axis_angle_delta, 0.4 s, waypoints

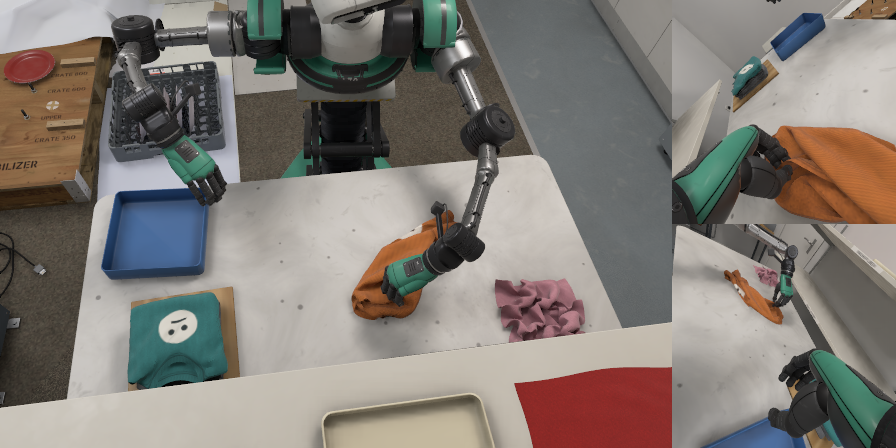R 484 -330 186, 0 0 -100, 65 76 0, 40, tips 15 20 124, 21 74 125, 4 74 125, -13 75 121, -28 77 109. L 673 88 47, 0 2 -100, -14 99 2, 0, tips 17 -46 121, 20 -60 126, 4 -55 125, -12 -52 122, -28 -53 109. Base. Camera 1158 -92 1093, -53 4 -85, 4 100 2

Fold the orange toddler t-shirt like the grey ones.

right position: 0.0 0.0 0.0; thumb: 0.0 0.0 0.0; ring: 0.0 0.0 0.0; little: 0.0 0.0 0.0
left position: -1.0 -1.6 5.0; rotation: -0.42 0.16 -0.89 0.8; thumb: 0.2 -2.1 -1.1; index: -0.1 2.0 -0.8; middle: 0.0 0.7 -0.3; ring: 0.0 0.0 0.0; little: 0.0 0.0 0.0
base: 0.0 0.0 0.0
